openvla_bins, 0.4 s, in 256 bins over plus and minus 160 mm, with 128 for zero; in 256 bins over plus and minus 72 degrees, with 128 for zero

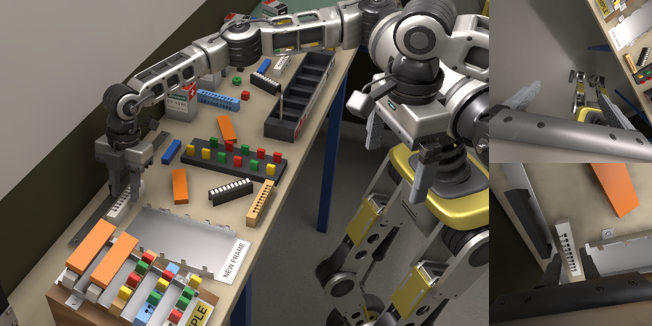R -254 63 1230, -7 88 48, 93 23 -28, 35. L 208 5 796, 0 77 64, -32 -60 73, 110. Base. Camera 1735, 0 -77 -64

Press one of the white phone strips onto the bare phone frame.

128 140 138 128 128 128 80 128 128 128 128 128 128 255 128 128 128
